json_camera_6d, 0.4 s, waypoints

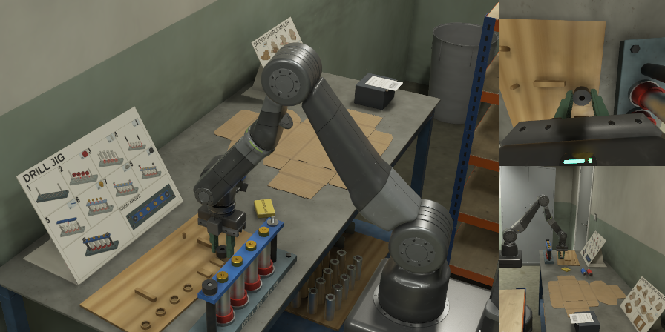R -67 210 1772, 0 85 53, 88 25 -40, 33. Base. Camera 1147, 0 -85 -53
{"arm": {"position": [-0.067, 0.210, 1.772], "rotation": [0.475, -0.464, 0.747, 0.880, 0.250, -0.405], "gripper": 0.033}, "base": [0.000, 0.000, 0.000]}

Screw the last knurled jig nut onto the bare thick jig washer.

{"arm": {"position": [-0.039, 0.140, 1.722], "rotation": [-0.026, -0.527, 0.850, 1.000, -0.014, 0.021], "gripper": 0.020}, "base": [0.000, 0.000, 0.000]}
